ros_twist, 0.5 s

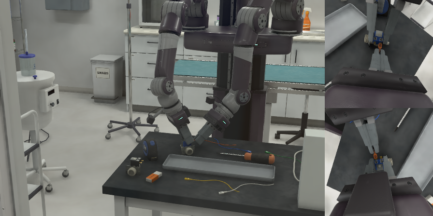R 448 -112 50, -26 35 -90, 81 59 0, 27. L 413 -78 36, 42 -58 -70, -81 -58 0, 4. Base. Camera 1909 229 631, -91 -27 -30, -29 96 0

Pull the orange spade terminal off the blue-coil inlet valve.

right_twist: {linear: {x: 0.000, y: 0.000, z: 0.000}, angular: {x: 0.00, y: 0.00, z: 0.00}}
right_gripper: {position: 0.017}
left_twist: {linear: {x: 0.011, y: -0.016, z: -0.001}, angular: {x: 0.00, y: 0.00, z: 0.02}}
left_gripper: {position: 0.000}
cmd_vel: {linear: {x: 0.000, y: 0.000}, angular: {z: 0.000}}
